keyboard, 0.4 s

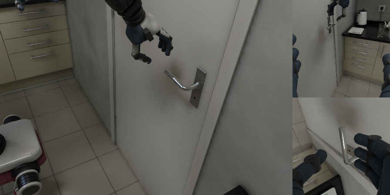R 55 407 704, 45 85 27, 77 -52 36, 42, tips 0 -32 144, 23 28 146, 0 28 146, -23 28 146. L -387 365 976, 80 7 -60, -60 9 -79, 126, tips 0 76 145, 23 -74 147, 0 -74 147, -23 -74 147. Camera 1517, 4 64 77, 100 -6 0

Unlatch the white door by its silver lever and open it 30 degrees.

R> d14 f12 w9 k1 q3 l1 z4 thumb 0 -6 2 index 0 5 1 middle 0 5 1 ring 0 5 1
